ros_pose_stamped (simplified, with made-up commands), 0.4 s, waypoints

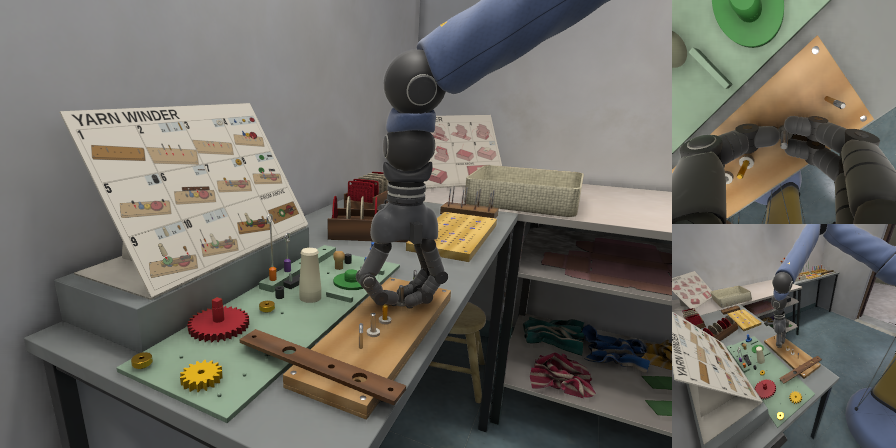R 490 -690 24, 0 0 -100, -77 -64 0, 5, tips 0 -17 159, 15 10 160, -15 11 161. Base. Camera 320 -13 373, 38 -88 -29, -92 -39 0
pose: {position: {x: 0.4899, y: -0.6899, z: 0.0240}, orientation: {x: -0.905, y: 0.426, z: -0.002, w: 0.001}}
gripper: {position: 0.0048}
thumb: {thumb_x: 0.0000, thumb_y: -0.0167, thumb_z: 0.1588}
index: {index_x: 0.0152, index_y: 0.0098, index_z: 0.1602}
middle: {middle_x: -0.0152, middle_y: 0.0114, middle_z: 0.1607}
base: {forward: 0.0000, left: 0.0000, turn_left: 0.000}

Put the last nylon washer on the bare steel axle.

pose: {position: {x: 0.4898, y: -0.6898, z: 0.0239}, orientation: {x: -0.905, y: 0.426, z: -0.002, w: 0.001}}
gripper: {position: 0.0107}
thumb: {thumb_x: 0.0000, thumb_y: -0.0187, thumb_z: 0.1588}
index: {index_x: 0.0152, index_y: 0.0168, index_z: 0.1602}
middle: {middle_x: -0.0152, middle_y: 0.0165, middle_z: 0.1607}
base: {forward: -0.0001, left: 0.0001, turn_left: 0.000}
